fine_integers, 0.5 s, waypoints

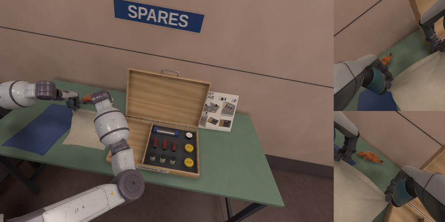R 786 81 169, 1 1 -100, 84 55 1, 0, tips 22 48 153, 30 63 155, 7 59 152. L 685 269 167, 1 0 -100, -92 -39 -1, 0, tips 19 -59 150, 32 -67 154, 4 -67 153. Base. Camera 295 -563 928, 67 31 -67, 52 -84 13
78632,8074,16870,14942,27575,172,0,2153,4765,15348,3047,6254,15493,676,5948,15249,68500,26942,16730,-26158,17385,-126,0,1863,-5865,14956,3206,-6745,15413,447,-6698,15305,0,0,0

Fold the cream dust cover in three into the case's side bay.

75296,6496,25775,15570,27188,114,49,2652,8668,13501,2790,3568,14151,693,5142,14775,66223,26001,25622,-25743,18037,78,0,2604,-8372,13633,2883,-4504,14389,631,-5606,14809,-11,-7,1
